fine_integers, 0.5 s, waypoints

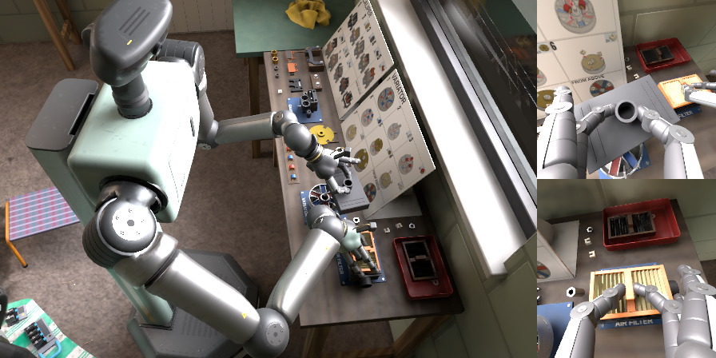R 597 13 96, 60 14 -79, 17 -98 -4, 6, tips 0 -8 144, 23 78 145, 0 15 146, -23 78 145. L 538 181 163, 69 -10 -72, -14 -99 0, 22, tips 0 21 144, 23 -84 143, 0 -19 146, -23 -84 143. Base. Camera 386 -576 1231, -7 57 -82, 99 11 0
59741,1255,9572,-28770,-2225,-9788,562,0,-829,14400,2303,7781,14528,0,1503,14597,-2303,7784,14527,53845,18072,16323,28577,-2054,11612,2178,0,2052,14378,2303,-8418,14302,0,-1897,14556,-2303,-8438,14290,0,0,0

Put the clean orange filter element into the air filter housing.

59387,1350,7701,-28593,-2449,-11292,0,0,917,13444,2303,7770,14537,0,-1486,13003,-2303,7770,14536,53872,18093,16302,28579,-2053,11608,735,0,-1552,12375,2303,-8848,14005,0,3300,10459,-2303,-8848,14005,2,3,1
